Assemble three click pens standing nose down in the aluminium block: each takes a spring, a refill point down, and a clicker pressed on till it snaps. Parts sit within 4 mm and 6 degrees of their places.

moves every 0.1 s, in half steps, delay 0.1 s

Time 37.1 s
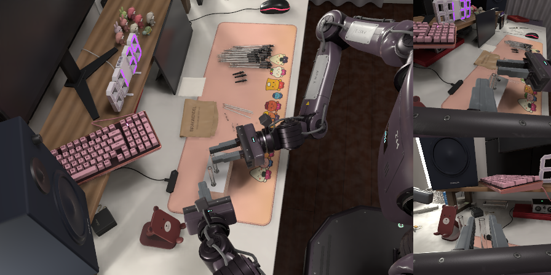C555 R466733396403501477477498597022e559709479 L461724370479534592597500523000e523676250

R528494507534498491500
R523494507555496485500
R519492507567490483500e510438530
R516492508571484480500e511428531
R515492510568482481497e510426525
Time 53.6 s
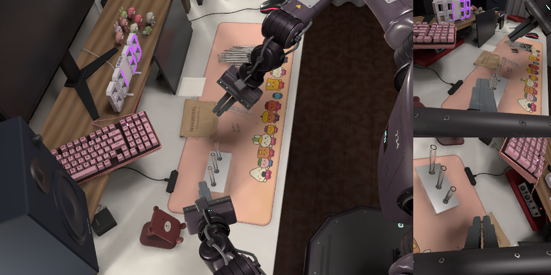C555 R469722419426565483440448561004e566667489 L461724370479534592597500523000e523676250

R488486413448524536500
R493496440459516526500e480564494
R494500450463512524500e485576494
R493500452466510523500e473578482
R493502456466508523500e471580474
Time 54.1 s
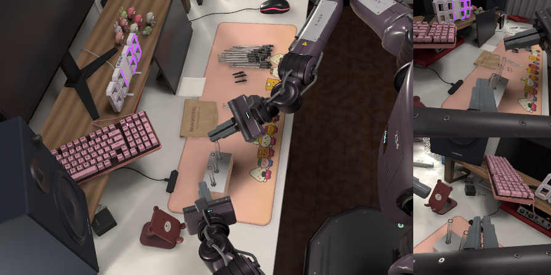C555 R466719397407529478469472591004e559685487 L461724370479534592597500523000e523676250

R493508461465506525500e468584466
R495510466465506525500e469594455
R497512467468506524500e477594452
R498516470475504519500
R498518477482502513500
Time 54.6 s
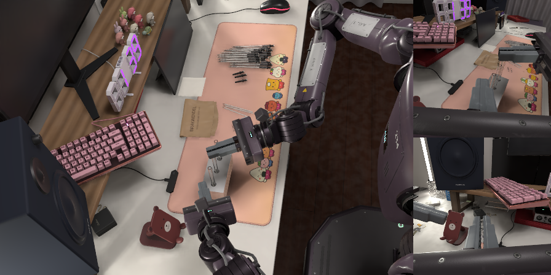C555 R464721388403505477477496597004e552707476 L461724370479534592597500523000e523676250

R499512488
R502504496
hold
hold
R503500499
R503502499
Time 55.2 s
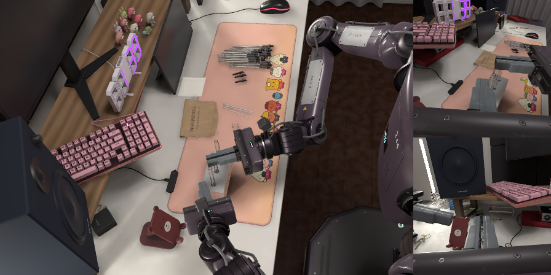C555 R464723385403500478478500597004e551710473 L461724370479534592597500523000e523676250

R503506499
R503508499
R502510501
R504512502
R504516502
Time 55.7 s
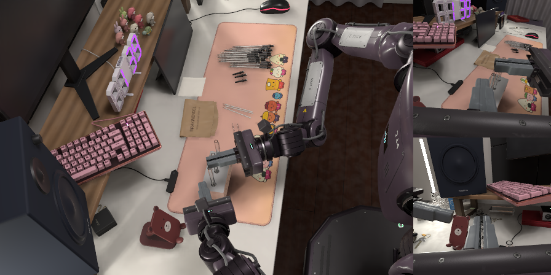C555 R464725385403499478478500597004e551711472 L461724370479534592597500523000e523676250

R502520501
hold
hold
R504512502
R504504502
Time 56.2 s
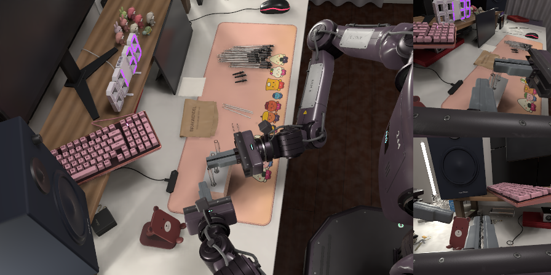C555 R464725385403498477477501597004e551712472 L461724370479534592597500523000e522676250

R503496504
R504488502
hold
R504494502
hold
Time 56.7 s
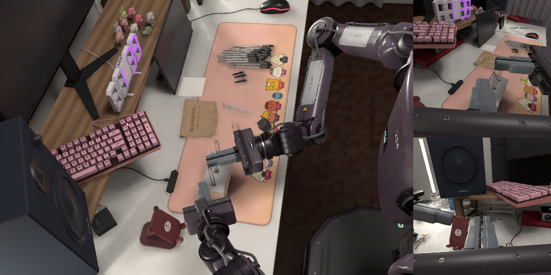C555 R464723385403500478478500597004e552711473 L461724370479534592597500523000e523676250

hold
R502500501
R503504499
R503506499
R502508501
R504510502
